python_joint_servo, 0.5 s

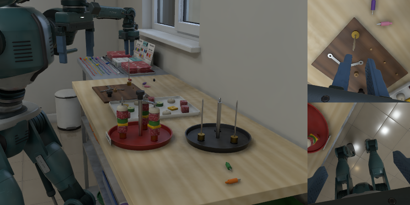R joints 116 29 -84 110 -62 98 -95, 346 -69 333, 0 0 -100, 0 -100 0, 110. L joints 66 123 -83 59 -72 84 15, 27 780 197, 0 1 -100, 98 -20 0, 24. Torso joints 386. Base. Camera 967 -852 499, -42 86 -30, 90 44 0
right.servo_j([2.033, 0.506, -1.474, 1.925, -1.075, 1.717, -1.664])
right.gripper.move(0.110)
left.servo_j([1.154, 2.144, -1.455, 1.028, -1.259, 1.475, 0.254])
left.gripper.move(0.024)
torso.move(0.386)
base.move(0.000, 0.000, 0.000)

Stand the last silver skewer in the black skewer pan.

right.servo_j([2.033, 0.505, -1.475, 1.924, -1.075, 1.718, -1.664])
left.servo_j([1.161, 2.104, -1.496, 0.940, -1.248, 1.475, 0.251])
